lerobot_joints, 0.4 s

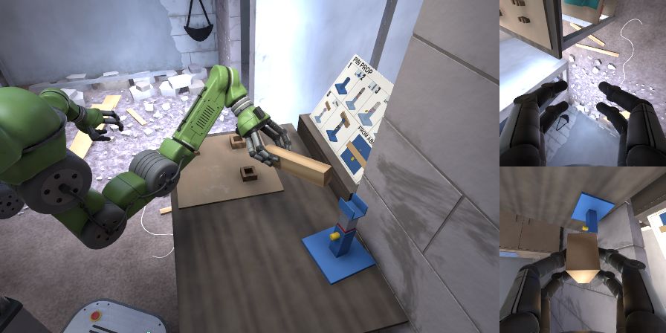R joints 21 12 69 42 58 149 93, 440 -551 282, -37 -72 -59, 89 -45 0, 28, tips 18 -22 146, 18 23 146, -18 22 146, -18 -22 146. L joints -11 -17 53 93 36 -111 0, 570 106 143, 62 -12 -78, -51 70 -51, 46, tips 18 31 147, 18 -31 147, -18 -31 146, -18 31 146. Torso joints 660. Base. Camera -197 -653 825, 71 20 -67, 28 -96 1
{"right_j1.pos": 20.9, "right_j2.pos": 12.0, "right_j3.pos": 69.4, "right_j4.pos": 42.2, "right_j5.pos": 57.6, "right_j6.pos": 149.2, "right_j7.pos": 93.1, "right_grip.pos": 23, "right_thumb_x.pos": 18.0, "right_thumb_y.pos": -22.0, "right_thumb_z.pos": 145.9, "right_index_x.pos": 18.4, "right_index_y.pos": 22.5, "right_index_z.pos": 146.2, "right_middle_x.pos": -18.4, "right_middle_y.pos": 22.5, "right_middle_z.pos": 146.3, "right_ring_x.pos": -18.4, "right_ring_y.pos": -22.1, "right_ring_z.pos": 146.2, "left_j1.pos": -10.5, "left_j2.pos": -16.6, "left_j3.pos": 53.5, "left_j4.pos": 93.0, "left_j5.pos": 36.1, "left_j6.pos": -110.9, "left_j7.pos": -0.3, "left_grip.pos": 36, "left_thumb_x.pos": 18.4, "left_thumb_y.pos": 31.0, "left_thumb_z.pos": 146.7, "left_index_x.pos": 18.4, "left_index_y.pos": -30.9, "left_index_z.pos": 146.8, "left_middle_x.pos": -18.4, "left_middle_y.pos": -30.9, "left_middle_z.pos": 146.3, "left_ring_x.pos": -18.4, "left_ring_y.pos": 30.6, "left_ring_z.pos": 146.3, "t1.pos": 660.4, "forward.pos": 0.0, "left.pos": 0.0, "turn_left.pos": 0.0}

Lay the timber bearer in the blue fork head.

{"right_j1.pos": 34.2, "right_j2.pos": 39.1, "right_j3.pos": 51.1, "right_j4.pos": 29.3, "right_j5.pos": 66.2, "right_j6.pos": 149.0, "right_j7.pos": 101.5, "right_grip.pos": 11, "right_thumb_x.pos": 18.0, "right_thumb_y.pos": 2.7, "right_thumb_z.pos": 135.3, "right_index_x.pos": 18.4, "right_index_y.pos": -12.0, "right_index_z.pos": 129.7, "right_middle_x.pos": -18.4, "right_middle_y.pos": -12.9, "right_middle_z.pos": 129.6, "right_ring_x.pos": -18.4, "right_ring_y.pos": 11.9, "right_ring_z.pos": 129.7, "left_j1.pos": -10.6, "left_j2.pos": -16.1, "left_j3.pos": 52.8, "left_j4.pos": 93.6, "left_j5.pos": 36.4, "left_j6.pos": -111.6, "left_j7.pos": 0.1, "left_grip.pos": 37, "left_thumb_x.pos": 18.4, "left_thumb_y.pos": 31.1, "left_thumb_z.pos": 146.6, "left_index_x.pos": 18.4, "left_index_y.pos": -31.6, "left_index_z.pos": 146.7, "left_middle_x.pos": -18.4, "left_middle_y.pos": -30.2, "left_middle_z.pos": 146.0, "left_ring_x.pos": -18.4, "left_ring_y.pos": 30.9, "left_ring_z.pos": 146.3, "t1.pos": 659.1, "forward.pos": 0.0, "left.pos": 0.0, "turn_left.pos": 0.0}
